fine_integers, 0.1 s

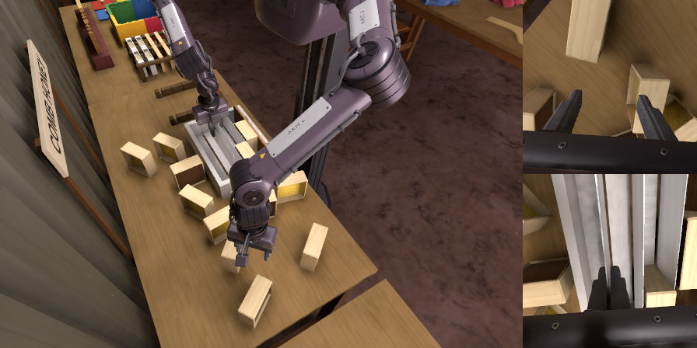R 359 -39 156, -1 0 -100, -99 11 1, 1. L 504 422 169, 0 0 -100, 60 -80 0, 65. Base. Camera 683 703 908, -37 -51 -78, -82 58 1
35883,-3878,15561,20918,-23380,-58,129,50443,42183,16884,-29810,-9912,-8,6486,0,0,0

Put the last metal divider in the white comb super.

35902,-3919,14316,20952,-23415,-90,0,52884,46274,16811,-30163,-8737,-40,6486,14,1,-1
